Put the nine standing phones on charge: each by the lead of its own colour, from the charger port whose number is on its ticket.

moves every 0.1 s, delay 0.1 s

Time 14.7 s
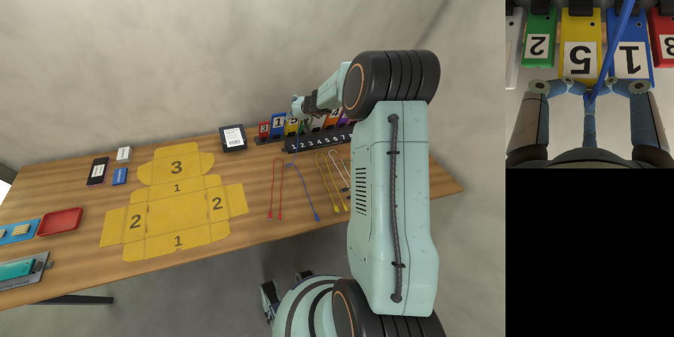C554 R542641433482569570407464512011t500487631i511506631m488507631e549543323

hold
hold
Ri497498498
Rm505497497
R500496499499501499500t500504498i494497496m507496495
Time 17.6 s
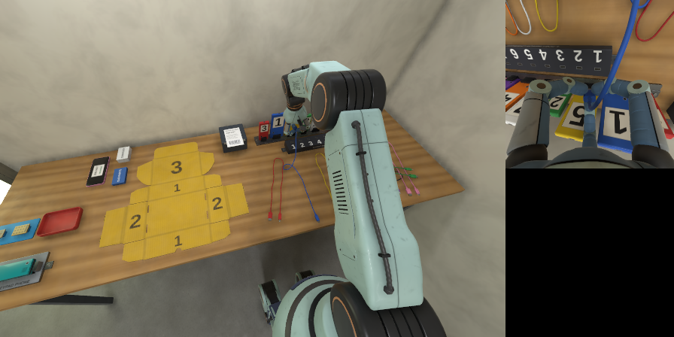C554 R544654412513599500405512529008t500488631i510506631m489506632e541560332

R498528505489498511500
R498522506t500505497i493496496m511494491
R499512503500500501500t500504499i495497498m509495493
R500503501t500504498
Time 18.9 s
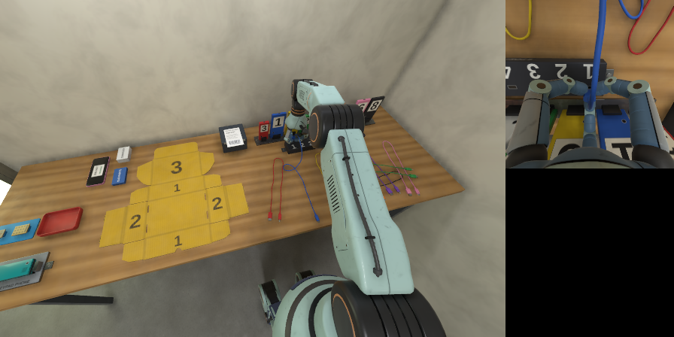C554 R544668412501599487403504526008t500488631i510506631m489507632e545579338

R500505500
R500506500
R501506501501500501500
R501507500504500502500i493497496m510494491
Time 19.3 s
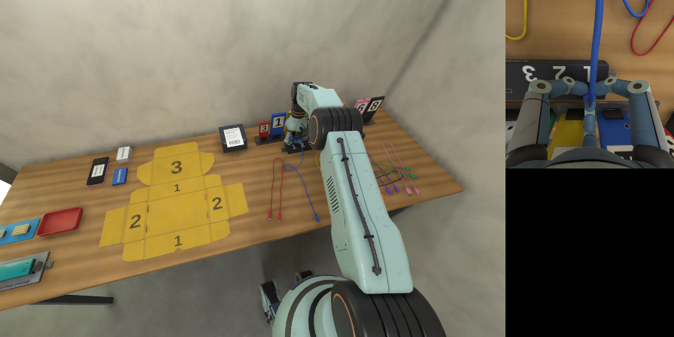C554 R544670413501599487403504526008t500488631i510506631m489507631e545580339

R501508499508500502500t500506497i492496495m511493491
R500506499507500501500t500507496i490496494m512493491
R500504499
hold
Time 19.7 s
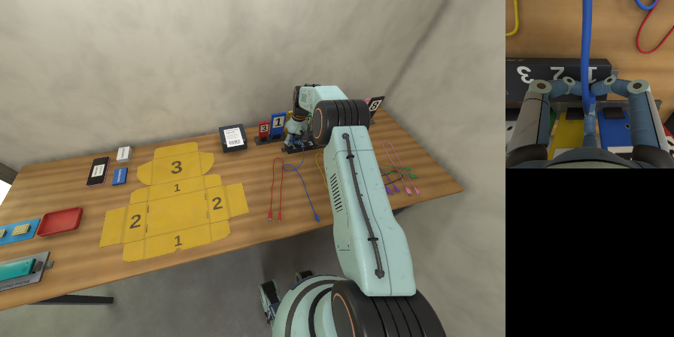C554 R544671413498600496403499526007t500488631i510505630m489506629e546573337

hold
hold
R500502500
R500501501
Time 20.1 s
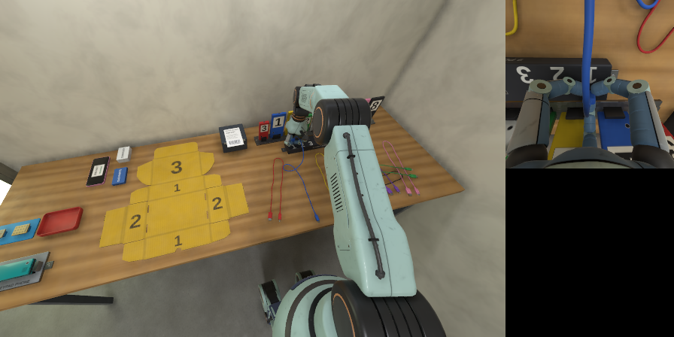C554 R544671413498600496403499526007t500488630i510505630m489506629e546573337

R499501502
R499501503
R499503503
R499504503
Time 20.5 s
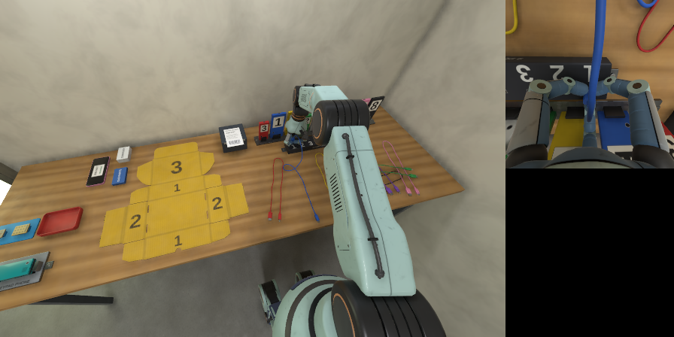C554 R544671414498600496403499526007t500488630i510505630m490506629e546574338

R499506502t500507496i489497495m510493492
R499507502
hold
R500505501
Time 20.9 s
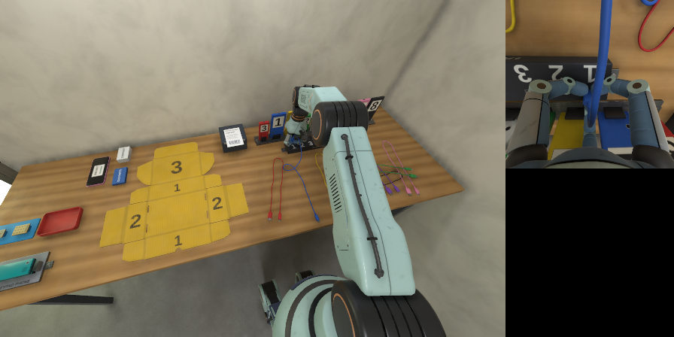C554 R544672414498600496403499526007t500489630i510505630m490506629e546575338

hold
hold
R500501501t500512493i483494488m516489486
R500499500t500511493m516490487
R500499500t500504498i494498497m506496496
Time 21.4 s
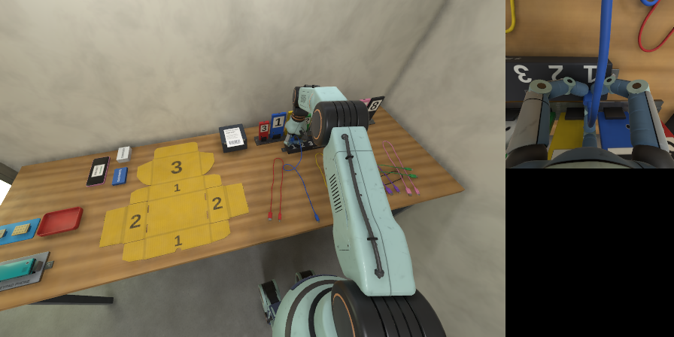C554 R544672414498600496403499526006t500489630i510505630m490506630e546575337

R500498501t500498500i501500500m499500500
Rt500496500i503501500m498501500
Rt500495499i504502499m496502499
hold
